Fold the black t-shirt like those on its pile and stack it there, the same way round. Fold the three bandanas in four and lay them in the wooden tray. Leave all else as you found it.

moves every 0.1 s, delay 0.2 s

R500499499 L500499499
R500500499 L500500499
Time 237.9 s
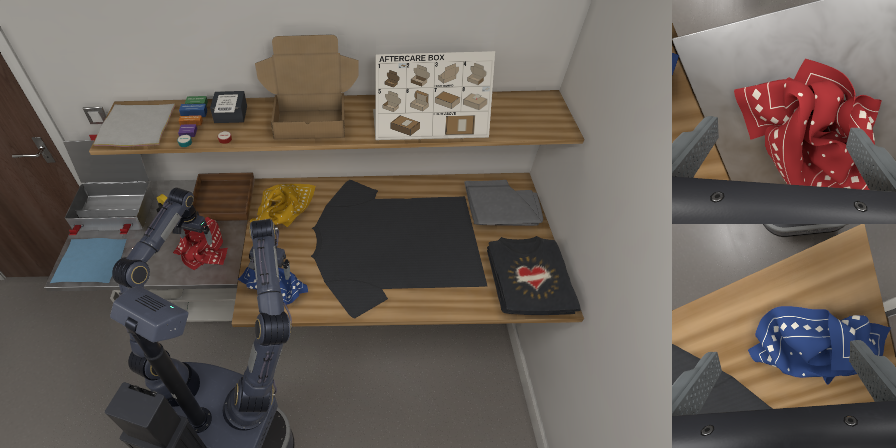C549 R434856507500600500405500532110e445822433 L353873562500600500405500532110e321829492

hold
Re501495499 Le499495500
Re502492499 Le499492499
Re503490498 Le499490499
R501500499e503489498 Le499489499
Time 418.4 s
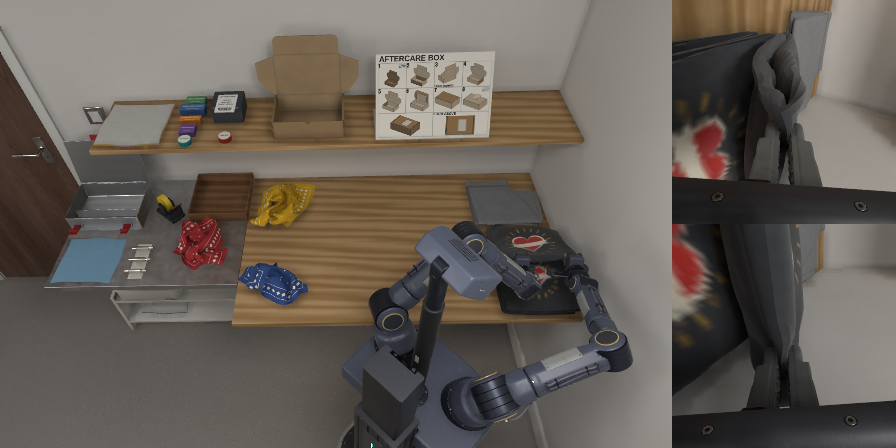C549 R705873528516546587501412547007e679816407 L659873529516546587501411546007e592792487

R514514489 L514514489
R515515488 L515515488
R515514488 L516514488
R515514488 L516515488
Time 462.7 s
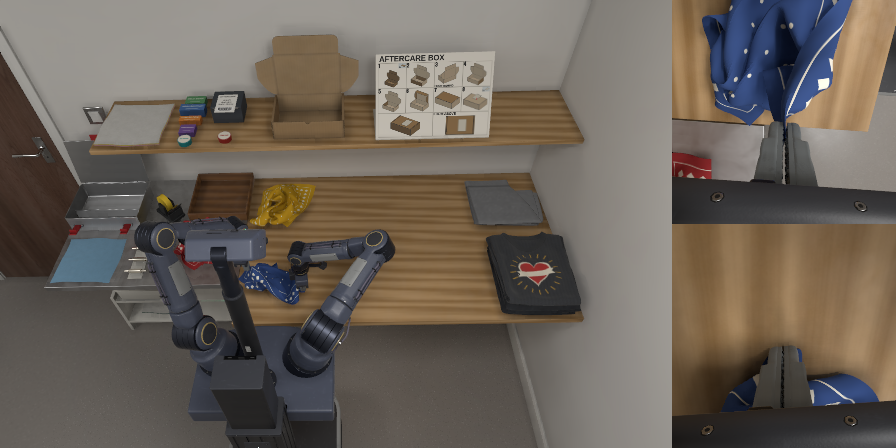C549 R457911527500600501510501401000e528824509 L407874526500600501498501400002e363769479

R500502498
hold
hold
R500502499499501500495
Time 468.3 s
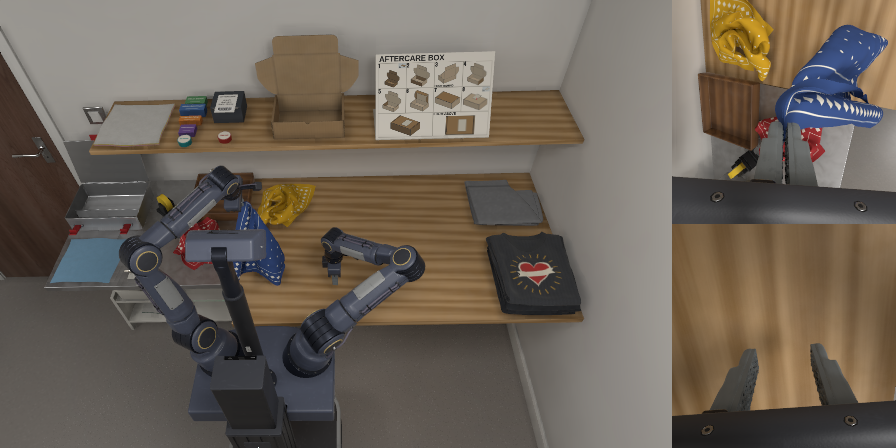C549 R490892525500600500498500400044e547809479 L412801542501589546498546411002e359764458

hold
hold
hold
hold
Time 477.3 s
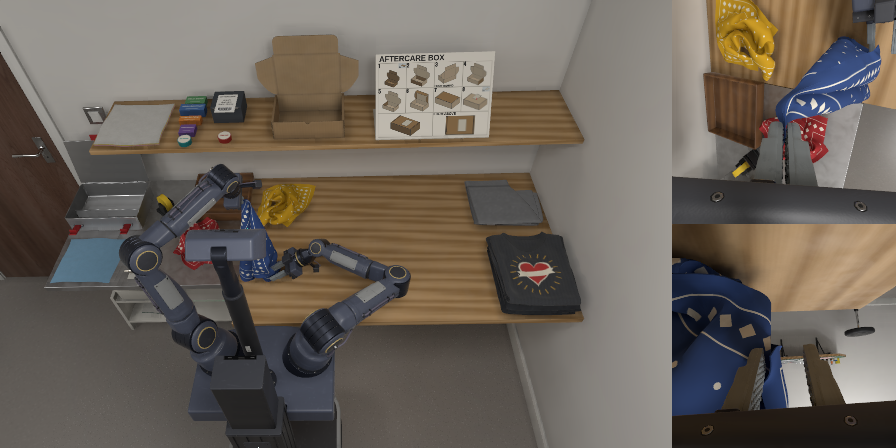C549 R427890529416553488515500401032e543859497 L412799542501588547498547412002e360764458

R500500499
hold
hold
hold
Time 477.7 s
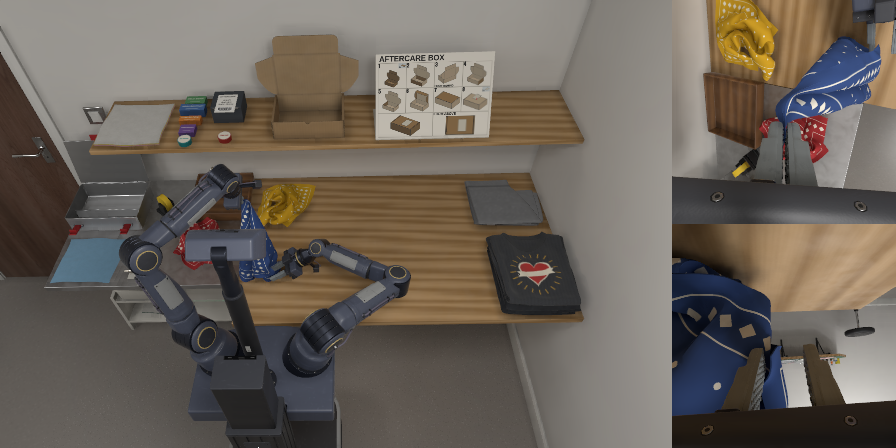C549 R427890529416553488515500401032e543859497 L412799542501588547498547412002e360764458

hold
R500499499500500500491
hold
hold
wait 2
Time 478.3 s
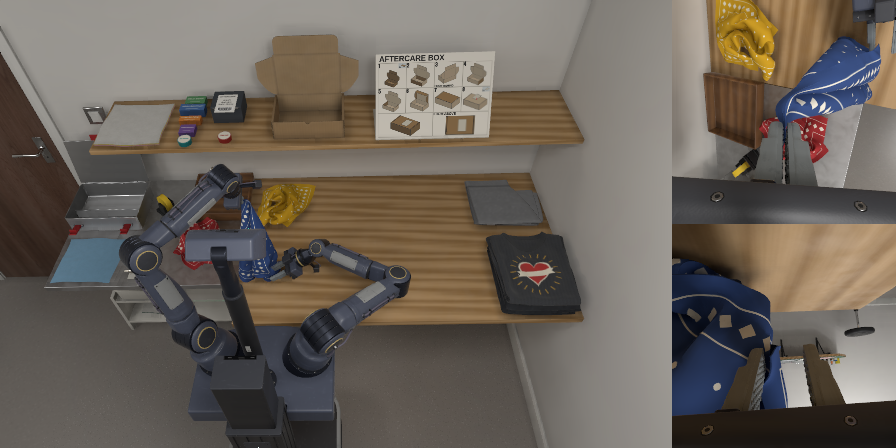C549 R427890529416553487515500401025e543859496 L412799542501588547498547412002e360764458

hold
R499499499500500500492
hold
hold
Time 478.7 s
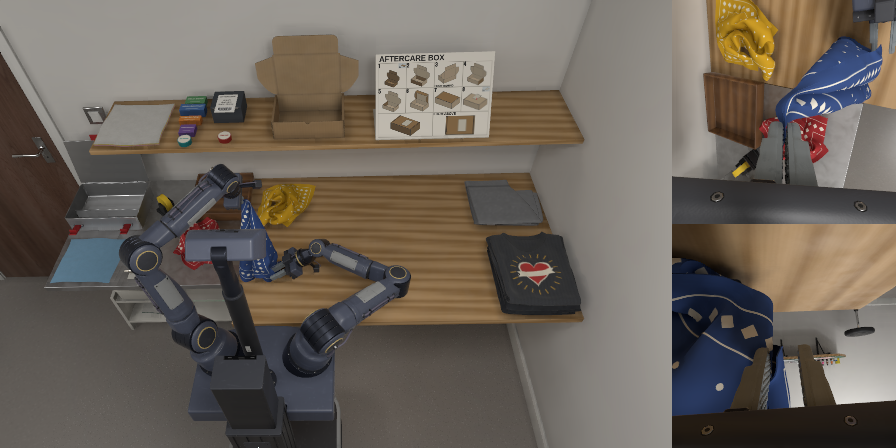C549 R427890529416553487515500401016e543859496 L412799542501588547498547412002e360764458

hold
R500500499500500500494
hold
R500500499500500500497
hold
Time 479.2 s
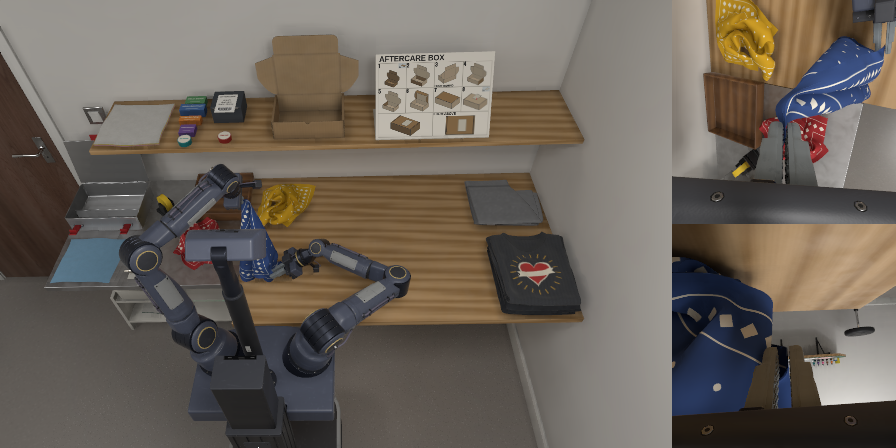C549 R427890529416553487515500401008e543859496 L412799542501588547498547412002e360764458

R499499499500500500507
hold
hold
hold
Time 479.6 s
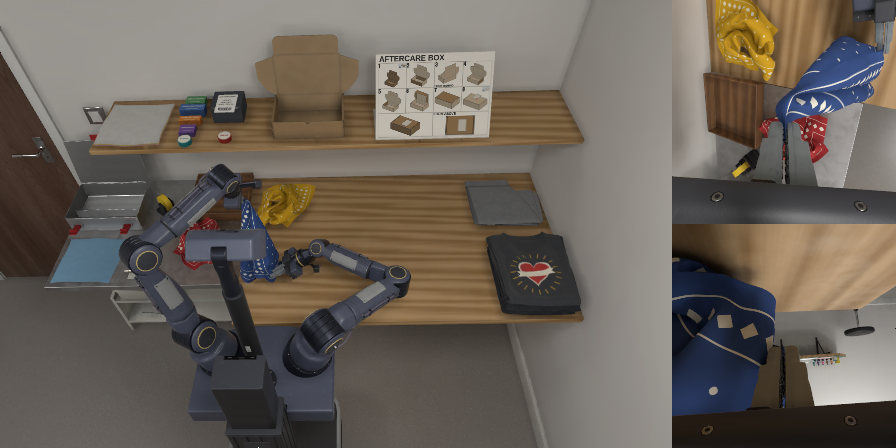C549 R427890529416553487515500401002e543859496 L412799542501588547498547412002e360764458

R500500499501500500495
hold
R500499499500500500500
hold
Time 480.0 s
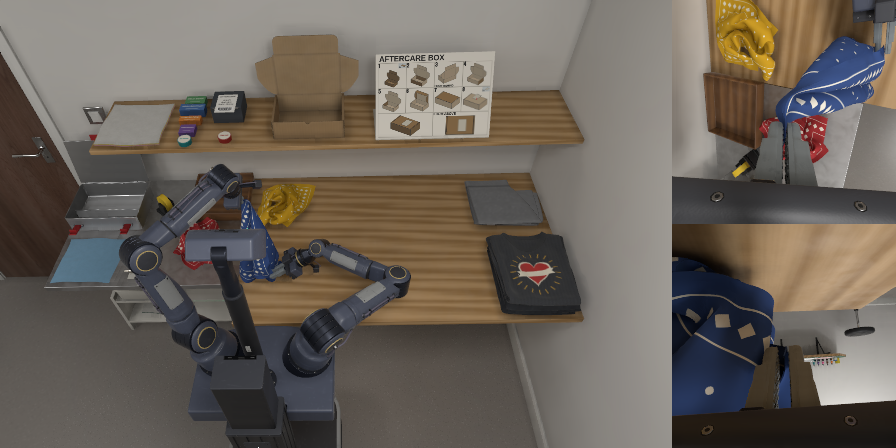C549 R427890529416553488515501401008e543859496 L412799542501588547498547412002e360764458

hold
hold
hold
hold
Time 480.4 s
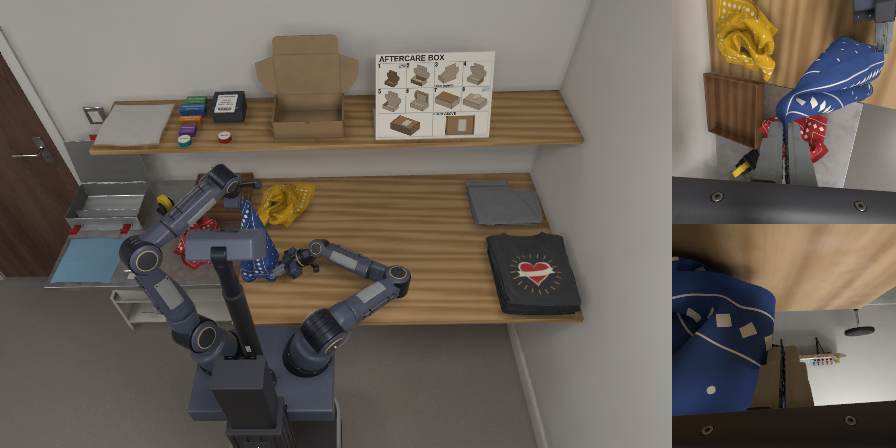C549 R427890529416553488515500401002e543859496 L412799542501588547498547412002e360764458

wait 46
R504497500501501499500
R509494500501502498500 L499500498
R515490500502504497500 L499501498501500500500
R520487500503505496500 L499501497
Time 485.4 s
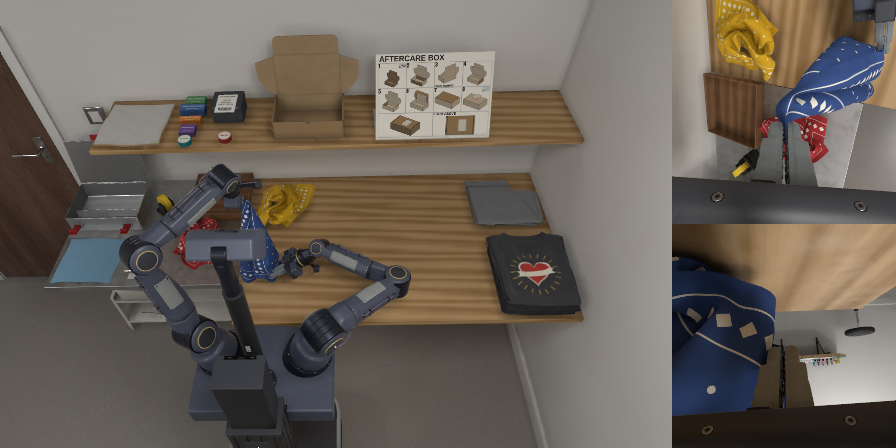C549 R428890529416553488514501401002e544858496 L412799542501588547498547412002e360764458

R526482500504506494500 L499501497
R530479500504507493500e518470478 L499501497
R531477501504508493500 L499501497
R530476501504507493500 L499500497
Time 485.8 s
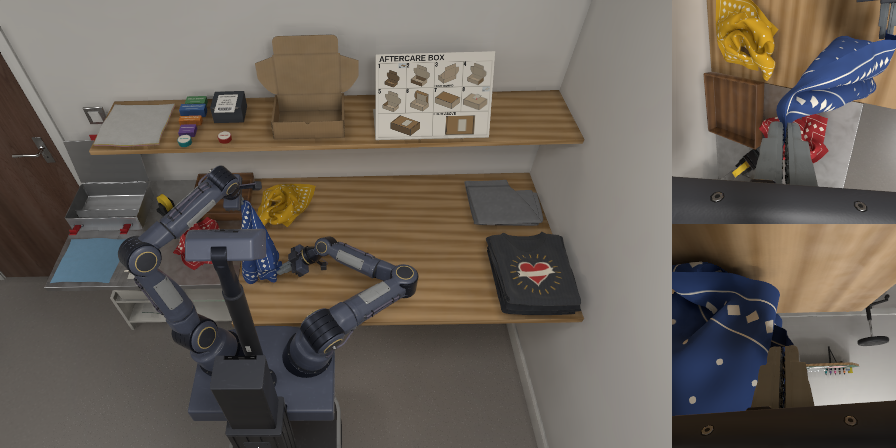C549 R436884530419559496508504400002e550849490 L412800542501588547498547412002e359764458

R528475501505506492500 L499500497
R527474501505506492500 L498500497
R527474501504505492500 L498499497
R527473501504505491500e504473477 L499499497
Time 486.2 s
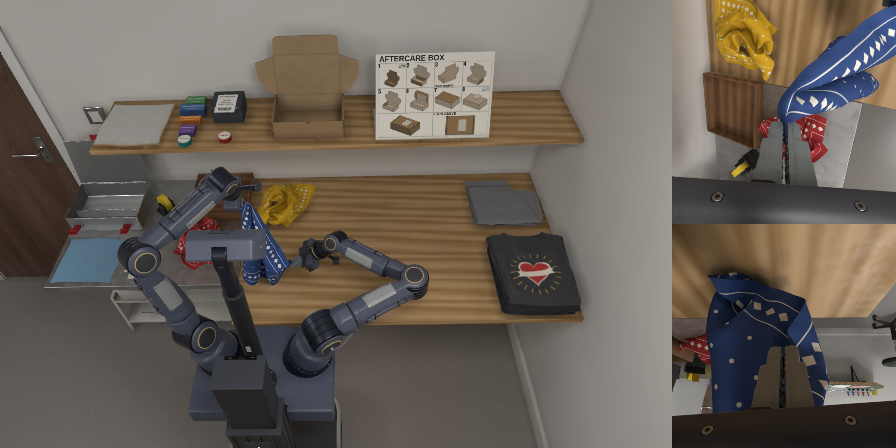C549 R450874530427567509498510401002e556834479 L412800541501588547498547412002e359764457

R528472501504505491500 L499499497
R527471501504505491500 L499499497
R526470501504505491500 L498500497
R525470501504505491500 L498500497
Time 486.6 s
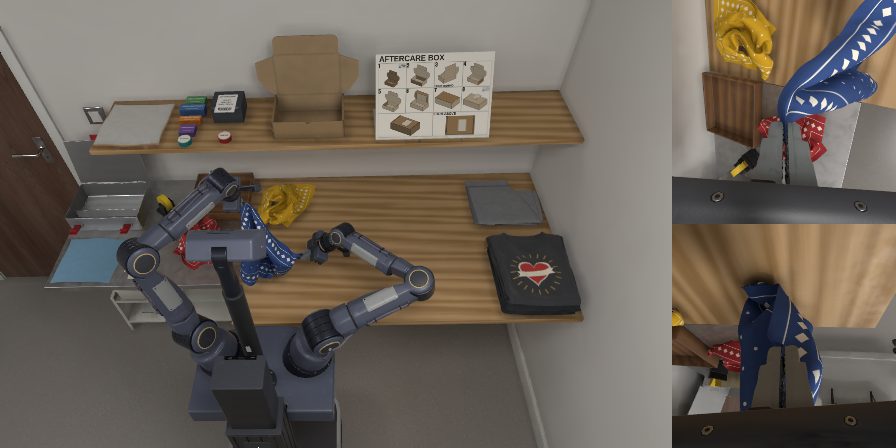C549 R461863531437575518492517402002e557822469 L412800540501588547498547412002e358764456

R523470501504505492500 L498499497
R522469501504505492500 L498499497
R521468501504505491500 L498499496
R519469501504505491500 L498499496
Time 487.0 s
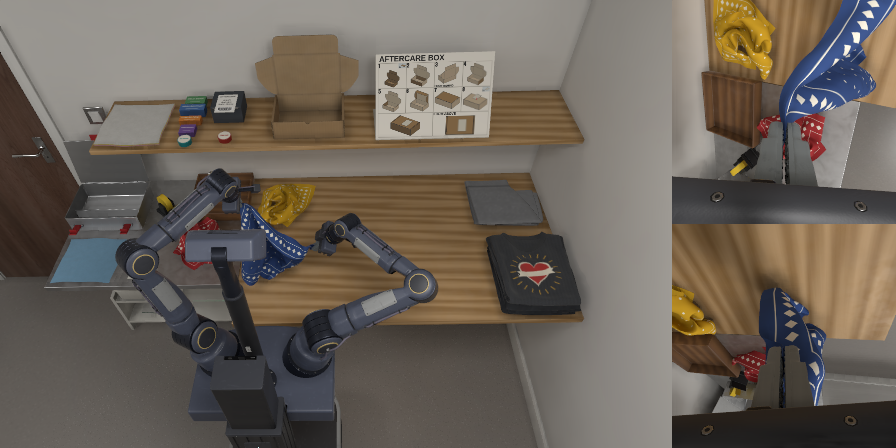C549 R473850531449581527487524404002e556811459 L411800539501588547498547412002e358764456

R517468501504504491500 L499499496
R516467500504502491500 L499500496
R515466500504501490500 L498500496
R515466501504501490500 L498499496
